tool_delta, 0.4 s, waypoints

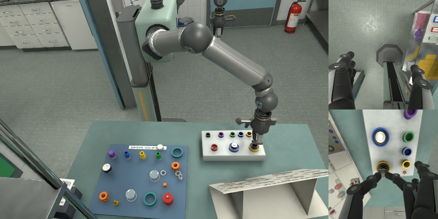R 305 827 585, 0 100 0, 7 0 100, 6, tips 0 -13 144, 23 78 145, 0 11 146, -23 77 145. L 256 710 1289, 0 100 0, -14 0 -99, 126, tips 0 76 145, 23 -74 147, 0 -74 147, -23 -74 147. Base. Camera 945, -9 71 70, 99 12 0

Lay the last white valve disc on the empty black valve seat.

R497500509500499500494t500508497i500500500m500487494r500500500 L500500500500500500500 B500500500
